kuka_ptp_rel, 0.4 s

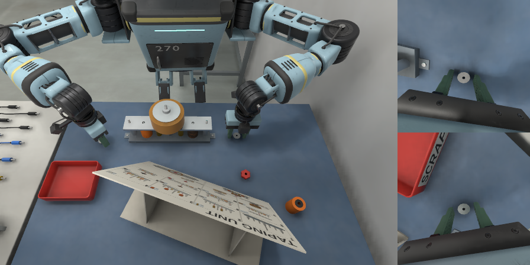R joints 117 63 -95 118 86 -85 -76, 442 -303 23, -1 0 -100, -75 -66 1, 46. L joints 129 44 -111 115 91 -75 67, 454 194 20, 0 0 -100, 6 100 0, 46. Torso joints 389. Base. Camera 837 -9 652, -53 8 -84, 9 100 4

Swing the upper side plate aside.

R: PTP_REL {A1 7.43, A2 -5.41, A3 2.75, A4 1.68, A5 7.51, A6 -6.38, A7 18.81}
R: GRIP(67.1)
L: PTP_REL {A1 5.91, A2 0.29, A3 3.32, A4 0.67, A5 6.93, A6 -4.77, A7 -3.34}
